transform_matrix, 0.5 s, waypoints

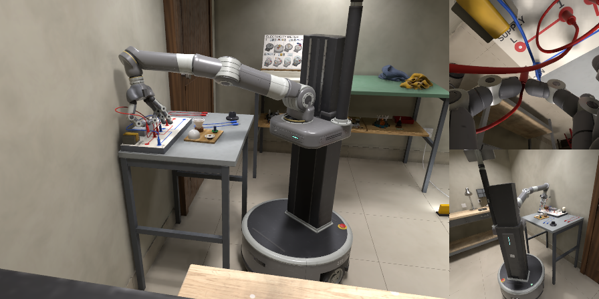R 696 -273 917, -3 24 -97, -100 -3 2, 3, tips 0 -15 159, 30 95 176, 0 11 160, -30 95 176. Base. Camera 1254 1045 1396, -54 -74 -39, -80 59 -1
matrix: 0.019 -0.999 -0.030 0.696 -0.971 -0.026 0.240 -0.273 -0.240 0.024 -0.970 0.917; gripper: 0.003; thumb: 0.000 -0.015 0.159; index: 0.030 0.095 0.176; middle: 0.000 0.011 0.160; ring: -0.030 0.095 0.176
base: 0.000 0.000 0.000

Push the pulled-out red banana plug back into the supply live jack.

matrix: -0.042 -0.999 0.012 0.703 -0.969 0.044 0.245 -0.280 -0.245 -0.001 -0.970 0.882; gripper: 0.000; thumb: 0.000 0.000 0.149; index: 0.030 0.096 0.176; middle: 0.000 -0.011 0.146; ring: -0.030 0.096 0.175
base: 0.001 0.000 0.001
